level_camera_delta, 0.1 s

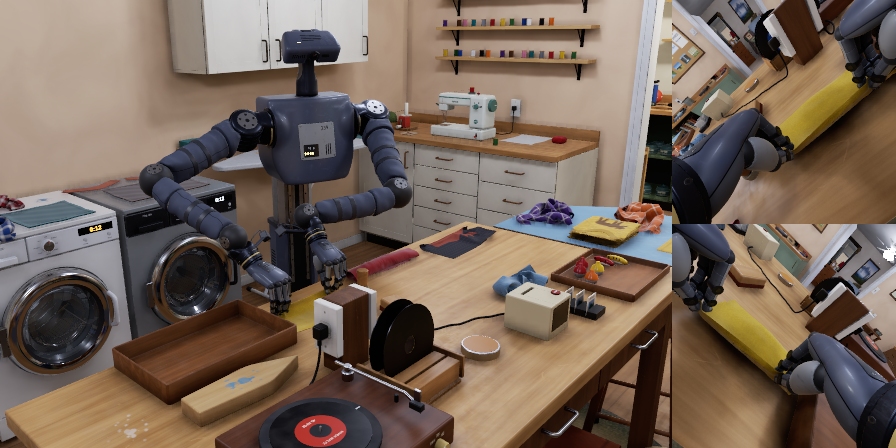R -150 701 1505, 15 99 -6, 83 -16 -53, 0, tips 15 40 125, 21 52 126, 2 48 125, -12 47 122, -27 49 109. L -34 700 1626, 7 99 -15, -57 16 80, 0, tips 15 -40 125, 22 -52 126, 3 -47 124, -13 -47 121, -27 -49 109. Base. Camera 734, -1 30 95, 100 2 0

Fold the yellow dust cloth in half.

R492508508501500501501t505538480i497477489m502492495 L492508508502501501500t505463480i497523489m502506497r500500500l500500500 B500500500
